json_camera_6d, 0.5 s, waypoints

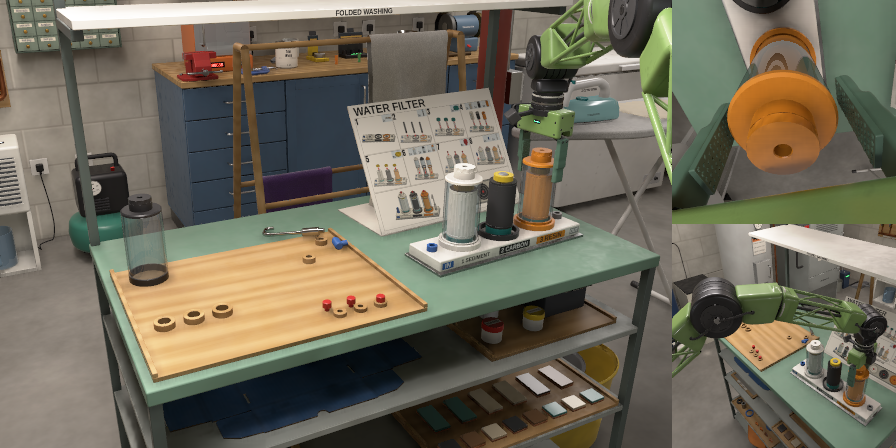R 436 -112 1446, 1 92 38, -52 -32 79, 85. Base. Camera 592, 0 -93 -38
{"arm": {"position": [0.436, -0.112, 1.446], "rotation": [-0.852, 0.207, -0.481, -0.523, -0.322, 0.789], "gripper": 0.085}, "base": [0.000, 0.000, 0.000]}

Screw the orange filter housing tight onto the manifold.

{"arm": {"position": [0.436, -0.112, 1.446], "rotation": [-0.803, 0.234, -0.548, -0.596, -0.303, 0.744], "gripper": 0.061}, "base": [0.000, 0.000, 0.000]}
